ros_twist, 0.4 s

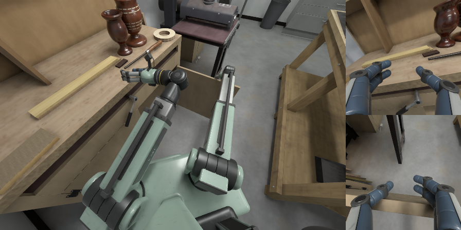R 692 -645 270, 49 -36 -79, -59 -81 0, 42, tips 0 -30 145, 12 29 147, -12 29 146. L 505 52 625, 62 76 -17, 69 -64 -35, 52, tips 0 35 145, 12 -33 146, -12 -34 146. Camera 27 -19 967, 51 -14 -85, -26 -96 0

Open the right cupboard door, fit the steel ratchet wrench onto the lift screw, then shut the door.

right_twist: {linear: {x: -0.133, y: 0.194, z: -0.008}, angular: {x: 0.01, y: 0.01, z: 0.17}}
right_gripper: {position: 0.042}
right_thumb: {thumb_x: 0.000, thumb_y: 0.000, thumb_z: 0.000}
right_index: {index_x: 0.000, index_y: 0.000, index_z: 0.000}
right_middle: {middle_x: 0.000, middle_y: 0.000, middle_z: 0.000}
left_twist: {linear: {x: 0.000, y: 0.000, z: 0.000}, angular: {x: 0.00, y: 0.00, z: 0.00}}
left_gripper: {position: 0.052}
left_thumb: {thumb_x: 0.000, thumb_y: 0.000, thumb_z: 0.000}
left_index: {index_x: 0.000, index_y: 0.000, index_z: 0.000}
left_middle: {middle_x: 0.000, middle_y: 0.000, middle_z: 0.000}
